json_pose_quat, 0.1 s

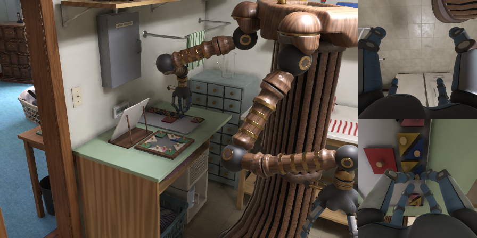R 280 -767 56, 0 0 -100, -100 -4 0, 30, tips 0 -25 179, 25 0 179, 0 25 179, -25 0 179. L 80 622 137, 0 0 -100, 0 -100 0, 195, tips 0 110 179, 110 0 179, 0 -110 179, -110 0 179. Base. Camera 823 1430 959, -21 -89 -39, -97 23 1
{"right": {"position": [0.280, -0.767, 0.056], "rotation": [0.001, 0.720, -0.694, -0.001], "gripper": 0.030, "thumb": [0.000, -0.025, 0.179], "index": [0.025, 0.000, 0.179], "middle": [0.000, 0.025, 0.179], "ring": [-0.025, 0.000, 0.179]}, "left": {"position": [0.080, 0.622, 0.137], "rotation": [0.001, 1.000, 0.000, 0.000], "gripper": 0.195, "thumb": [0.000, 0.110, 0.179], "index": [0.110, 0.000, 0.179], "middle": [0.000, -0.110, 0.179], "ring": [-0.110, 0.000, 0.179]}, "base": [0.000, 0.000, 0.000]}

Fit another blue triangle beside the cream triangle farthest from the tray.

{"right": {"position": [0.280, -0.765, 0.056]}, "left": {"position": [0.080, 0.621, 0.137]}}
